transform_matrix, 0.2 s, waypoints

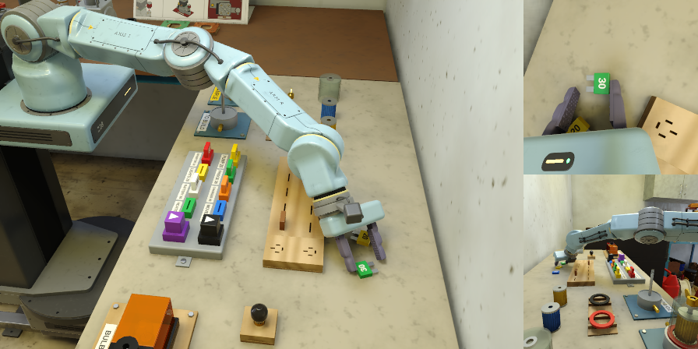R 784 -412 14, 40 -58 -71, -83 -56 0, 48. Camera 709 -975 620, -11 79 -61, 99 14 0
matrix: 0.396 -0.827 0.400 0.784 -0.588 -0.563 -0.581 -0.412 0.705 -0.005 -0.709 0.014; gripper: 0.048

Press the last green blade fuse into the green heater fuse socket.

matrix: 0.399 -0.823 0.403 0.784 -0.586 -0.567 -0.579 -0.414 0.705 -0.005 -0.709 0.012
